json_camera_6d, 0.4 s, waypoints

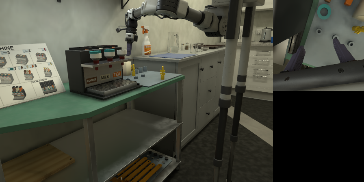R -49 -238 1277, -11 95 28, 8 -27 96, 68. Base. Camera 1103, -3 -96 -27
{"arm": {"position": [-0.049, -0.238, 1.277], "rotation": [-0.990, -0.132, 0.042, 0.077, -0.274, 0.959], "gripper": 0.068}, "base": [0.000, 0.000, 0.000]}

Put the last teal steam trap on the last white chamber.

{"arm": {"position": [-0.123, -0.133, 1.351], "rotation": [-0.970, -0.168, -0.174, -0.125, -0.269, 0.955], "gripper": 0.068}, "base": [0.000, 0.000, 0.000]}
